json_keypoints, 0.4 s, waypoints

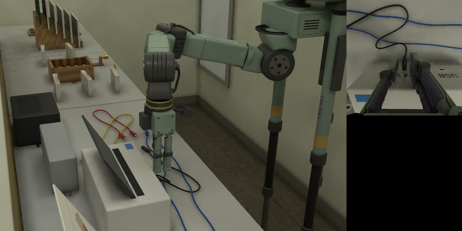R 719 296 104, 0 0 -100, 0 100 0, 23. Base. Camera 1047 1262 666, -32 -86 -39, -94 35 1
{"arm": {"points": [719.2, 296.4, 223.5, 719.2, 274.6, 103.6, 719.0, 318.0, 103.5]}, "base": [0.0, 0.0, 0.000]}

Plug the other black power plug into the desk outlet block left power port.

{"arm": {"points": [700.5, 244.8, 243.4, 691.1, 221.1, 124.4, 705.3, 258.9, 122.6]}}
